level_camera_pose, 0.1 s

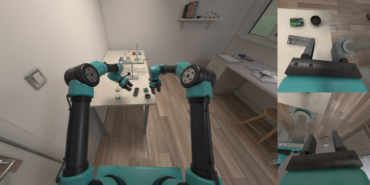R 157 567 616, 18 94 -29, 85 0 52, 50. L -77 556 661, 76 64 -12, -15 -2 -99, 50. Camera 706, 0 68 73, 100 0 0
R539642404518594471585500552050 L481639415576564488485498401050

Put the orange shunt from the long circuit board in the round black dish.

done
